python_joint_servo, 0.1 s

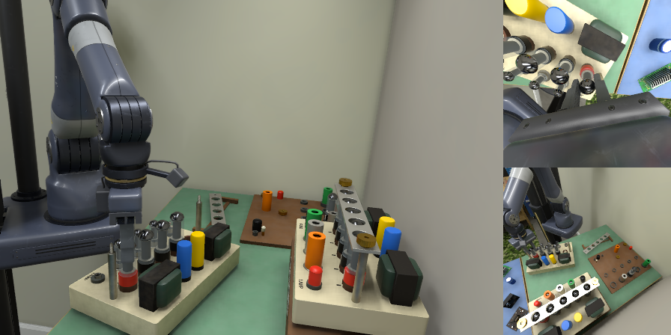R joints 81 26 95 0 59 -71, 119 -398 923, 0 0 -100, -18 -98 0, 27. Torso joints 449. Base. Camera 33 -991 1255, 44 85 -29, 89 -44 7
arm.servo_j([1.421, 0.446, 1.667, -0.003, 1.026, -1.237])
arm.gripper.move(0.027)
torso.move(0.449)
base.move(0.000, 0.000, 0.000)

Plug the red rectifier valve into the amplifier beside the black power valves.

arm.servo_j([1.422, 0.441, 1.669, -0.001, 1.029, -1.239])
arm.gripper.move(0.001)
